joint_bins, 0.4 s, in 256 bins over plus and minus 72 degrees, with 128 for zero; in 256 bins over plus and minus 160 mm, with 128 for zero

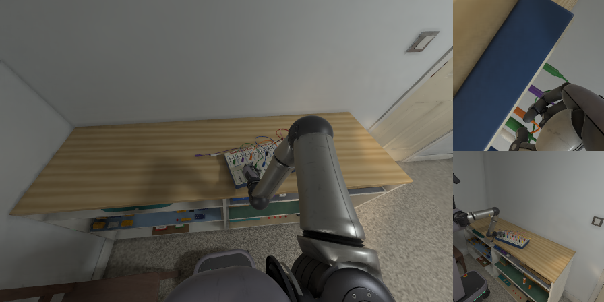R joints 104 17 10 121 -3 88 -92, 483 -197 64, 66 -65 -37, 70 71 0, 5, tips 14 26 90, 15 48 92, 6 38 53, -9 37 46. Torso joints 788. Base. Head -8 52. Camera 126 -12 673, 61 -8 -79, -14 -99 0

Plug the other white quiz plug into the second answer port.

143 130 134 144 138 127 124 46 128 126 128 127 134 128 128 128 133 128 126 133 127 128 128 128 128 128
